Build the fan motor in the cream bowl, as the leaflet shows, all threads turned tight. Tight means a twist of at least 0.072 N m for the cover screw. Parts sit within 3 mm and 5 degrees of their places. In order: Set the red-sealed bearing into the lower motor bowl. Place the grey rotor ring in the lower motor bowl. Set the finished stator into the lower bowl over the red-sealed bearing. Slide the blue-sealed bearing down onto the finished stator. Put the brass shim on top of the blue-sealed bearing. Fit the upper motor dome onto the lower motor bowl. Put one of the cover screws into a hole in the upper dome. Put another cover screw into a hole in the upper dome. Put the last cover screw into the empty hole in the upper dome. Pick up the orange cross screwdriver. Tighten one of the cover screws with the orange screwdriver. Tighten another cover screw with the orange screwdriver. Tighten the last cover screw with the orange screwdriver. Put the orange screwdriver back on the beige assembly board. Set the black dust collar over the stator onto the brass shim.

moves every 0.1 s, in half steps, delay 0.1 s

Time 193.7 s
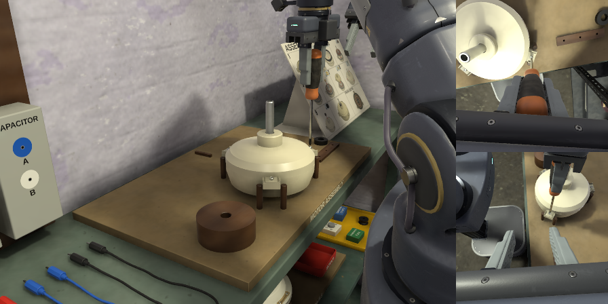C521 R572535476461571442417500556047e629460447 L543546459500600500562500579029e537472382

L500498493501386502500
L500498493500388500500
L499498494500386500500
L501498495500386500500e522496499
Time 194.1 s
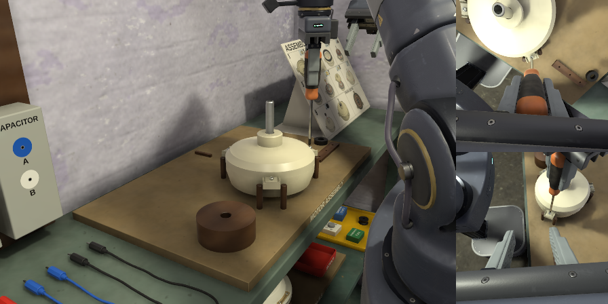C521 R572535476461571442417500556047e629460447 L543547458500600500483500598029e543470381

L503498494502396499500
L501498495501432502500
L501498497501476502500
L501498497
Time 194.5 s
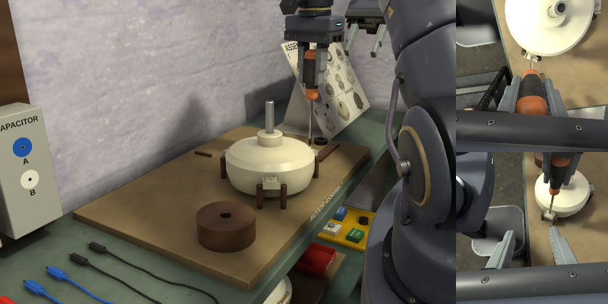C521 R572535476461571442417500556047e629460447 L543547458500600500430500571029e546469381

hold
hold
L500500496500500500500
L500502496
